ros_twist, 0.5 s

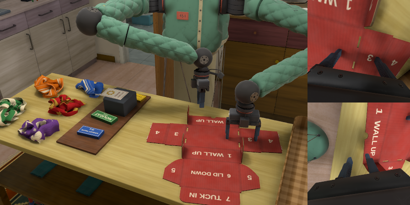R 584 99 53, 20 1 -98, 94 29 20, 40. L 757 280 15, 0 0 -100, -3 100 0, 100. Base. Camera 1838 184 825, -83 -20 -52, -21 98 -4

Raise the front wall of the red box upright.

right_twist: {linear: {x: -0.007, y: -0.003, z: 0.000}, angular: {x: 0.01, y: -0.01, z: -0.12}}
right_gripper: {position: 0.040}
left_twist: {linear: {x: 0.000, y: 0.001, z: 0.000}, angular: {x: 0.00, y: 0.00, z: 0.00}}
left_gripper: {position: 0.100}
cmd_vel: {linear: {x: 0.000, y: 0.000}, angular: {z: 0.000}}
